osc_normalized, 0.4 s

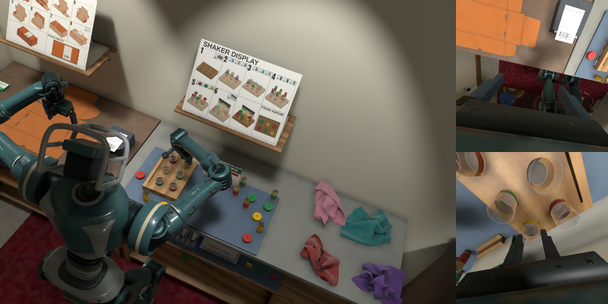R 546 -107 94, 24 -9 -97, 36 93 0, 35. L 332 361 302, 0 0 -100, 0 -100 0, 110. Base. Camera -507 -572 1566, 62 16 -77, 39 -91 12

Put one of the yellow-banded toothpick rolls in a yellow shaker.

[0.000, 0.000, -0.003, 0.000, 0.000, 0.000, 0.17, 0.000, 0.000, 0.000, 0.000, 0.000, 0.000, -1.00, 0.000, 0.000, 0.000]
